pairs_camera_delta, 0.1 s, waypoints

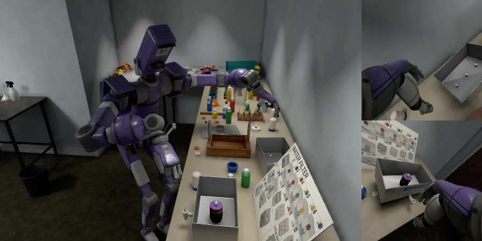R -31 219 995, 4 90 43, 47 36 -81, 44, tips 15 17 125, 24 76 126, 6 77 125, -10 40 66. L 474 -36 1392, 4 90 43, -95 -9 29, 71, tips 15 -3 124, 24 -89 125, 6 -90 125, -10 -40 66. Base. Camera 818, -4 -90 -43

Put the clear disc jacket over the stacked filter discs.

R: position x=+0 y=+1 z=+0 rotation rx=+0.1 ry=-0.3 rz=-0.2 grip=-1 thumb thumb_x=+0 thumb_y=+0 thumb_z=+0 index index_x=+0 index_y=+0 index_z=+0 middle middle_x=+0 middle_y=+0 middle_z=+0 ring ring_x=+0 ring_y=+0 ring_z=+0 | L: position x=+0 y=+1 z=-1 rotation rx=+0.1 ry=+0.0 rz=+0.0 grip=-1 thumb thumb_x=+0 thumb_y=-1 thumb_z=+0 index index_x=+0 index_y=-1 index_z=+0 middle middle_x=+0 middle_y=+0 middle_z=+0 ring ring_x=+0 ring_y=-1 ring_z=+0 | base forward=-8 left=+11 turn_left=+0.4
